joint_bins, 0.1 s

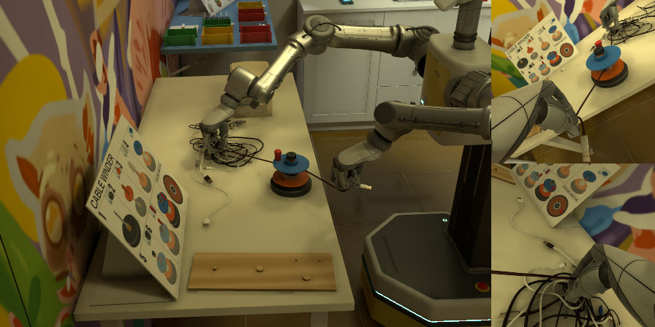R joints 101 20 -101 63 89 -40 42, 813 92 35, 0 0 -100, 87 50 0, 0, tips 19 47 122, 20 56 124, 7 48 68, -11 47 60. L joints 124 113 -125 129 -107 54 -129, 457 395 76, 1 -1 -100, -99 -10 0, 0, tips 19 -49 123, 19 -61 124, 7 -49 68, -11 -46 60. Torso joints 479. Base. Camera 707 1554 838, 1 -86 -50, -100 1 -3

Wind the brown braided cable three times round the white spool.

128 128 128 128 128 128 128 0 128 128 128 128 128 128 128 128 128 128 128 128 125 127 128 118 133 122 117 0 128 128 128 128 128 128 128 128 128 128 128 128 128 128 128 128
